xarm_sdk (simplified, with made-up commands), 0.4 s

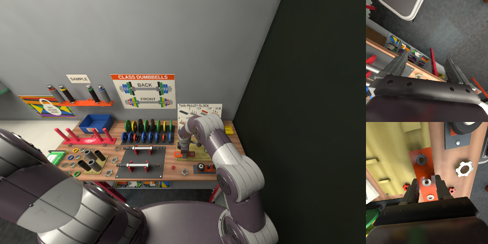R 464 -11 806, 0 0 -100, -100 0 0, 42. L 166 402 902, 0 -1 -100, -42 91 0, 94. Base. Camera 24 2 1541, 71 0 -70, 0 -100 0
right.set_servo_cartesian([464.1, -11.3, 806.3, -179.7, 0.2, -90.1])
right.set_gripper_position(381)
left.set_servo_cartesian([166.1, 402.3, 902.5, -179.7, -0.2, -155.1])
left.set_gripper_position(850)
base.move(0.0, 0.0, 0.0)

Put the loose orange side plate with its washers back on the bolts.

right.set_servo_cartesian([427.7, -78.4, 839.1, -180.0, 0.1, -90.1])
right.set_gripper_position(289)
left.set_servo_cartesian([165.9, 402.1, 902.5, -179.8, -0.2, -155.1])
base.move(-0.2, 0.0, 0.0)
